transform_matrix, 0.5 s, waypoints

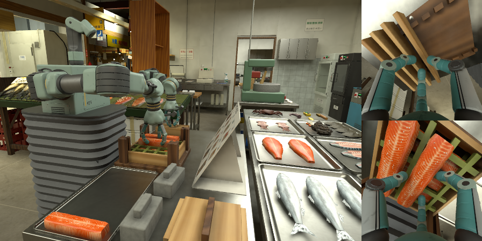R 413 -2 102, 0 16 -99, -1 -99 -16, 65, tips 0 -40 147, 35 21 147, -35 20 147. L 378 363 83, 0 0 -100, 0 -100 0, 26, tips 0 21 147, 18 -11 147, -18 -11 147. Base. Camera 743 -902 427, -23 94 -24, 97 24 1
right matrix: 1.000 -0.008 0.003 0.413 -0.008 -0.987 0.159 -0.002 0.002 -0.159 -0.987 0.102; gripper: 0.065; thumb: 0.000 -0.040 0.147; index: 0.035 0.021 0.147; middle: -0.035 0.020 0.147
left matrix: 1.000 -0.002 0.003 0.378 -0.002 -1.000 0.003 0.363 0.003 -0.003 -1.000 0.083; gripper: 0.026; thumb: 0.000 0.021 0.147; index: 0.018 -0.011 0.147; middle: -0.018 -0.011 0.147
base: 0.000 0.000 0.000

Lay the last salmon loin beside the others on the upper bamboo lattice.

right matrix: 1.000 -0.005 0.001 0.408 -0.005 -0.991 0.137 -0.047 0.000 -0.137 -0.991 0.135; index: 0.036 0.021 0.147
left index: 0.018 -0.010 0.147
